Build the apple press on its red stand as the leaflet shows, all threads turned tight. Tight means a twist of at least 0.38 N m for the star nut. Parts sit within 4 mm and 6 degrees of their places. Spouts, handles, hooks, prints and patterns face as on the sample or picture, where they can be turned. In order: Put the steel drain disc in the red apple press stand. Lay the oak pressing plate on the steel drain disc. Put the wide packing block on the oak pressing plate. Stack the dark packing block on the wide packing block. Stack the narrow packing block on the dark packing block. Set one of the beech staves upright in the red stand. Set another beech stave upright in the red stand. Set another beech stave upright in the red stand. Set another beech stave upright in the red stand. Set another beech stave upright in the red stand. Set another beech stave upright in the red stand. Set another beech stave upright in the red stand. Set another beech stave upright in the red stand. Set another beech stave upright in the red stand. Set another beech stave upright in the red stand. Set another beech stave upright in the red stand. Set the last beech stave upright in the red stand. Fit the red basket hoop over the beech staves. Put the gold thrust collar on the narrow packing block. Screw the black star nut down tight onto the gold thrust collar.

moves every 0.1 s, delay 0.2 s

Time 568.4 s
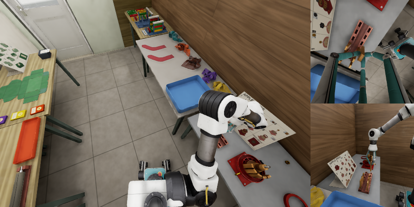C558 R632704324500600500407500463005t500487699i504506698m496506698e555585301

R519500482500508500500
R533499469500513500500
R542499461500517500500
R548498455500519500500
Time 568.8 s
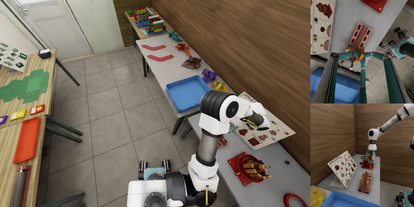C558 R637704320500600500405500469005t500487699i504506698m496506698e559585301

R551498453500521500500
R551498452500521500500
R551498451500521499500e548511493
R551498452500521499500e548512491
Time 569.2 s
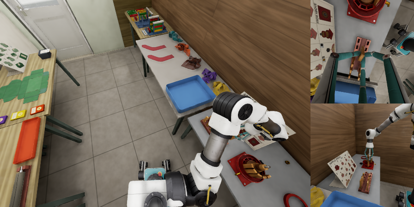C558 R654704305499600500400499492005t500487699i504506698m496506698e573587300

R551499452499521499500i487488493m514487493e549515490
R551499451499521499500e550518489
R550500451499521500500
R549499450500521499500
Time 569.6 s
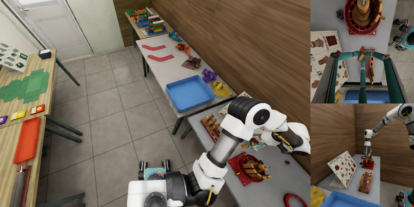C558 R669703291500600500401500514005t500487699i504506698m496506698e584589298

R547500449500521499500
R543502446500521499500
R536505444500522499500
R522511444500520500500
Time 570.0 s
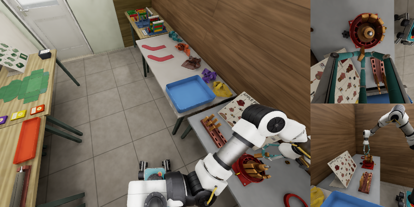C558 R688703273500600500409500540005t500487699i504506698m496506698e603597292

R509516446500518499500
R498521456500512499500
R493522467500507499500
R493520481
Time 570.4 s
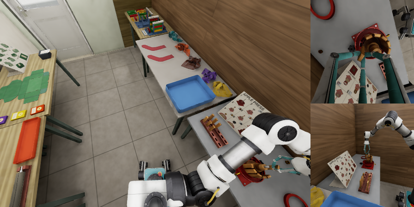C558 R693708256500600500419500559005t500487699i504506698m496506698e612601286

R495515491
R497509497499500500500
hold
Ri488487493
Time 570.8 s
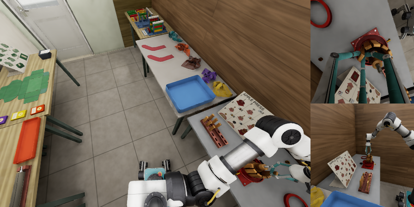C558 R692713251500600500421500561005t500487699i504506698m496506698e613602285

hold
Ri486489493m514489493
hold
R499502498
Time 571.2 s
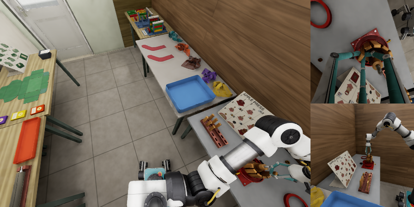C558 R692714251500600499421500561005t500487699i505506698m496506698e614602285

R499504497
R500506497501500500500
R499506498
R499507499
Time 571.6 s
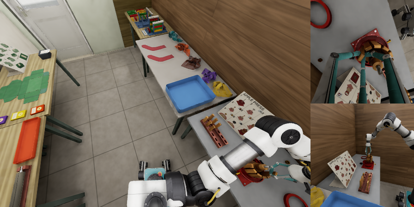C558 R692715250500600500421500561005t500487699i504506698m496506698e614603285

R499507499
R498507499
R498507500
R497507500
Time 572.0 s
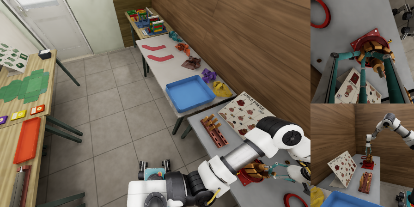C558 R692717250500600500421500561005t500487699i504506698m496506698e615603284

R497507500
R497507500
R497508501
R498508501
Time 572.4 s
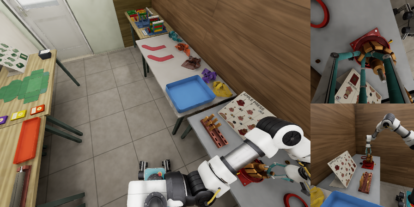C558 R692719251500600500421500561005t500487699i504506698m496506698e616604284

R498508500
R499506499
hold
hold
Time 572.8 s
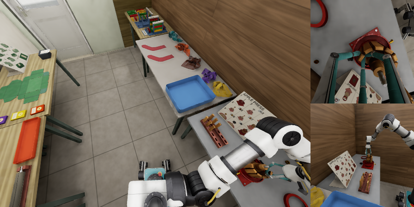C558 R691721251500600500421500561005t500487699i504506698m496506698e616605284

hold
Rt500509497i493494497m507494497
R499499499t500501500i500500501m500500501
Rt500499500i501500500m499500500
R499497499t500498500i501500500m499500500
R499489499t500498499i502500499m498500499
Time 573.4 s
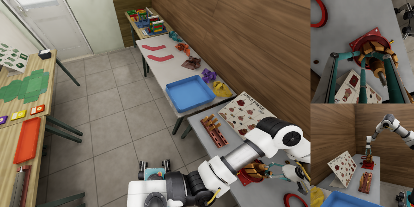C558 R691722251500600500421500561009t500486700i505507699m495507699e616605284

R499478501500499500500t500498499i502501499m498501499
R503468507500496500500t500494500i509504500m490504500
R507464516500492500500i509503501m490503501e494493501
R511467529500486500500t500498501i508502502
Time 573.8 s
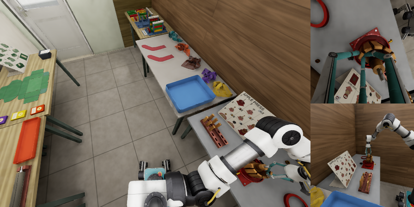C558 R692716252500600500420500560015t500482699i509508698m491508698e614603285

R511473541500482500500
R502483551500479500500t500501500i502500501m498500501
R490493556500479500500
R477501558500479500500i501500500
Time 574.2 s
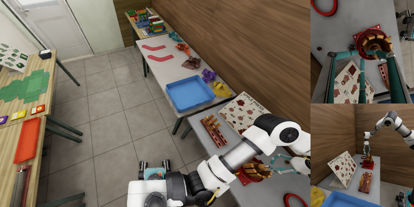C558 R695706264500600500410500544027t500480700i517510699m483510699e610601287

R467506558500480500500
R462510557501480500500
R459512556501481500500e472493517
R458513555501481500500e473494515
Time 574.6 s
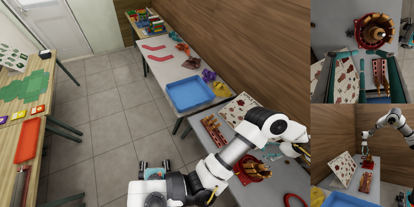C558 R686707284500600499402500522028t500480699i518510700m482510699e601598294

R457513554501482500500e473496515
R457514554500482500500e474498516
R457515553500482500500e475500516
R457515553500482500500
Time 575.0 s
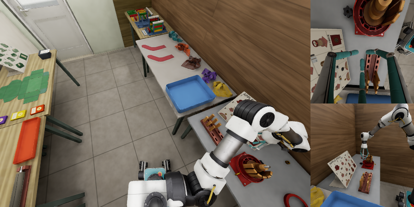C558 R673711302500600500400500500028t500480699i518510700m482510699e590595299

R457515553501483500500
R457516553501483500500
R457517553501483501500
R458520552500484500500
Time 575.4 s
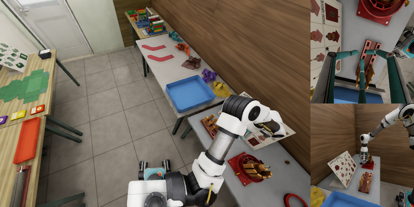C558 R658717320500600500402500480028t500480699i518510700m482510699e580595305

R460523550500487500500
R467526540500491500500
R477527529
R487528515
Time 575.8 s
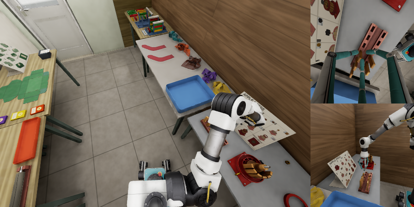C558 R646724337500600499407500464028t500480699i518510700m482510699e573599310

R494528506
R498524501
R499518499
R499510498501500500500
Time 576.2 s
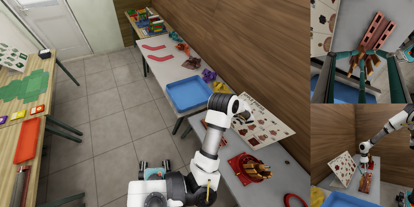C558 R642733341500600499407500463028t500480699i518510700m482510699e574604313

hold
hold
hold
hold
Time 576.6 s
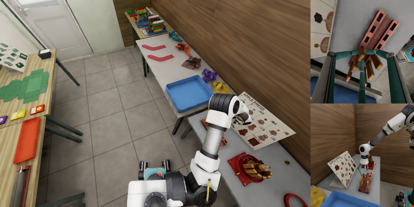C558 R642736341500600500407500463028t500480699i518510700m482510699e575605314

hold
Rt500505500i496497500m504498500
hold
Rt500505500i496498500m504498500
Rt500505500i495498500m504497500
Rt500505500i496498500m504497500
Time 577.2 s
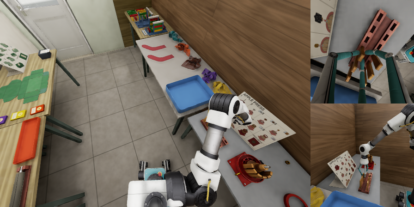C558 R642736341500600500407500463019t500484699i514508699m486508699e575605314

Rt500501500i496497500m504497500
Rt500504498i496496498m505497498
Rt500511496i489492495m511493495
Rt500518493i483488491m517489491
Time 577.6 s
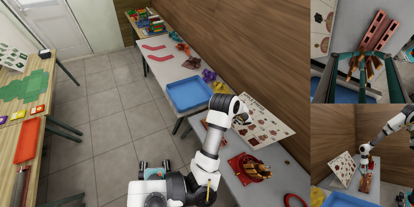C558 R642736341500600500407500463013t500485700i510507700m489507700e575605314

Rt500518493m515488492
R499494499t500519493i489488494m510488495
R499484499t500517494i490487495m509487495
R499468499i490486495m509486495
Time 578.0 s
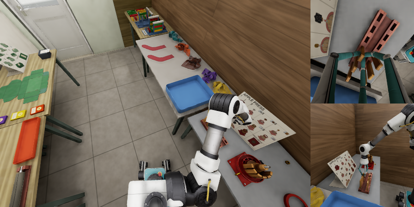C558 R642735341500600500407500463006t500487699i505506697m495506697e575604313

R498451499i491486495m508486495
R499440499
R499436499e486478487
R499444498i492485495m507485495e490482488
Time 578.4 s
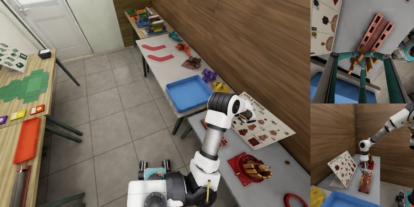C558 R642722341500600500407500463006t500487699i505505698m495505697e570598311

R499458498
R499473499
Rt500519493i494486495m506486495
hold
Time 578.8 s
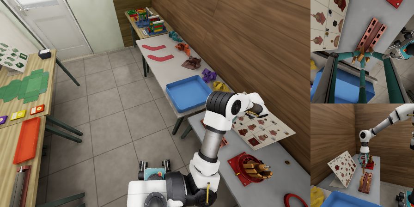C558 R643706341500600500407500463005t500486699i505505698m495504697e566592307

hold
Ri495485495m505486496
hold
R500500497
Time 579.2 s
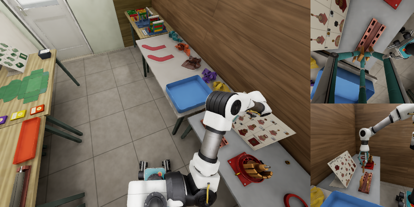C558 R643704341500600500407500463005t500486699i505504698m495504697e565592307

R505500489500502500500t500520493i496485495m504486496
R513500478500504500500
R523500464500506500500
R531499454500508500500
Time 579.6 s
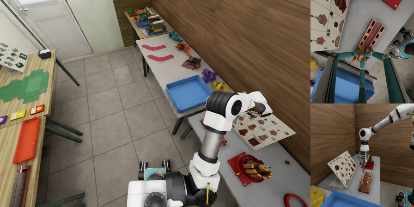C558 R644704339500600500407500464005t500486699i505504698m495504697e566592306

R536499447500510500500
R538499444500510500500
R538500443500511499500
R538500443500510499500e537500483
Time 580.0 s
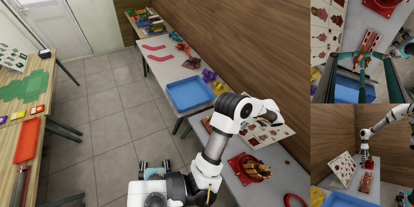C558 R656704323499600500403500474005t500486699i505504698m495504697e575590302

R538500443499510499500e538501482
R538500443499510500500e539504482
R538500443500511500500
R538501443500511500500
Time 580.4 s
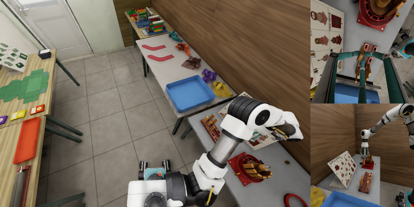C558 R668704307500600500401500484005t500486699i505504698m495504697e583589298

R537501442500511499500
R537501442499510499500
R535502442499510499500
R534505441500510500500t500521492i496486496
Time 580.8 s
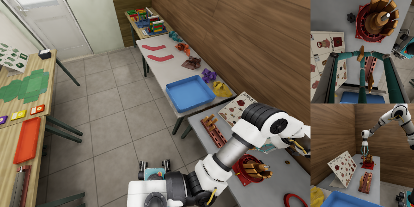C558 R682704286500600500400500498005t500486699i505504698m495504697e598591290

R529510440500510500500
R523514442500509500500
R514517452500506499500
R507518465499504499500
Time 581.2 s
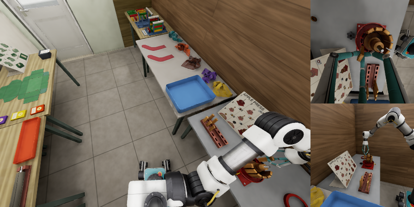C558 R692706269499600500400499508005t500486699i505504698m495504697e607595284

R501516480
R499513491
R498509497
hold
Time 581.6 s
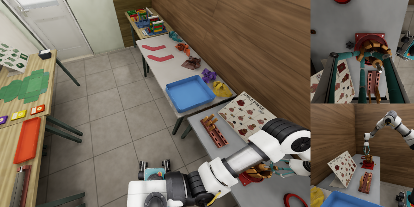C558 R695713258500600500401500513005t500486699i505504698m495504697e614598279

hold
R499500499
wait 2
R499501499
R499503499501500500500
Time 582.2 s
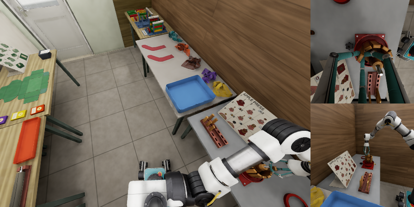C558 R695714257500600499401500513005t500486699i505504698m495504697e614598279

R499505499
R499506499
R499507499
R499507499
R498507499
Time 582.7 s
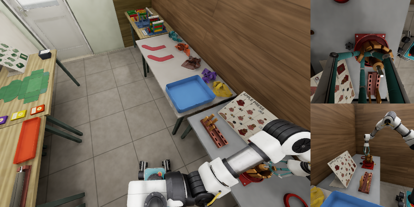C558 R695715258500600500401500513005t500486699i505504698m495504697e615599279

R498507499
R497507499
R497507499
R496508499
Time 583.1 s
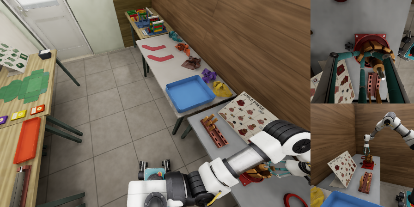C558 R695718258500600500401500513005t500486699i505504698m495504697e616600278

R496508499
R497508499
R498507499
R498506499
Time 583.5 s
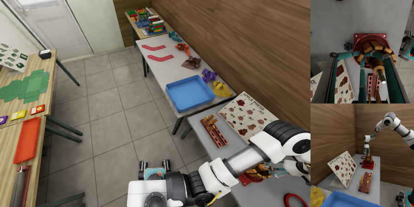C558 R694720258500600500401500513005t500486699i505504698m495504697e616600278

hold
hold
hold
R499500499t500516494i496492497m504492498
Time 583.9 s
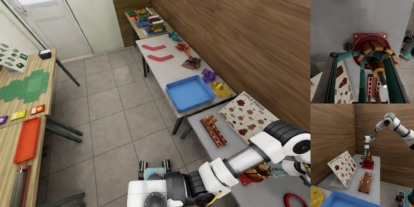C558 R694722258500600500401500513005t500486699i505504698m495504697e617600278

R499499499t500506498i499496499m501496499
Rt500499500i501500500m499500500
R499497499t500498500i501500500m499500500
R499488499t500498500i502501500m498501500
R499477501500499500500t500499500i502501500m497501500e496495499
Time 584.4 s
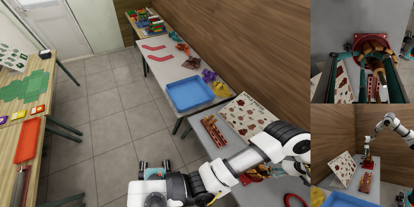C558 R694722258500600500401500513008t500484699i506505698m494505698e617600278

R500467508500498500500t500495500i507503500m492504500
R500464518500496500500i509504501m492504501
R497468533500493500500t500497500m493503501
R492475546500491500500t500501500i505502501m496501501
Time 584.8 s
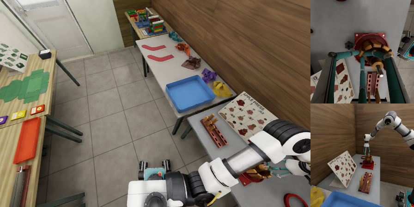C558 R694714259500600500401500512018t500480699i510507698m489508698e614598278

R483485556500490500500m497501501
R475494560500490500500
R467502561500490500500
R463507559501490500500
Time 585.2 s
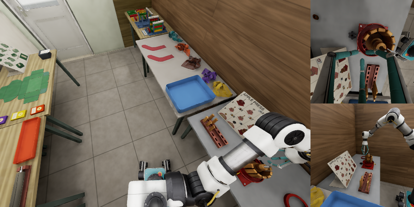C558 R691706274500600500400500502027t500479699i517510699m483510699e607595284

R460510558501490500500
R459512557501490500500e475499520
R458513557500491500500e475501520
R458513557500491500500e476503520
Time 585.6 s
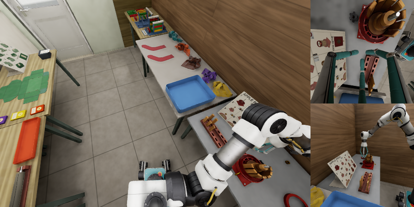C558 R678709297500600500401500489027t500480699i517510699m483510699e594593294

R458513556500491500500e476505521
R458514556501491500500e476507521
R458514556501491500500
R457515555501491501500
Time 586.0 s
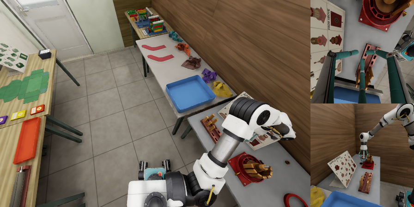C558 R664713316501600499402501478027t500480699i517510699m483510699e584593301

R458515555500491501500
R458516555501491500500
R459519555501492500500
R461522552501493500500
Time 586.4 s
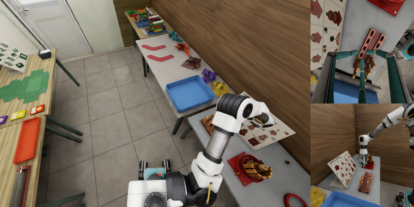C558 R650718335500600500405500468027t500480699i517510699m483510699e575596308

R468525542
R477527530
R487529516500499500500
R494529506
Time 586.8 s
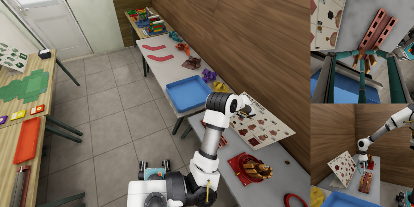C558 R639726350500600500407500462027t500480699i517510699m483510699e569603314

R498524501
R499518499
R499510499501500500500
hold
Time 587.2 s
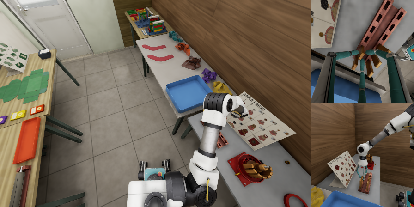C558 R638734352500600499407500462027t500480699i517510699m483510699e570607316

hold
hold
hold
hold
Rt500502500i499499500m502499500
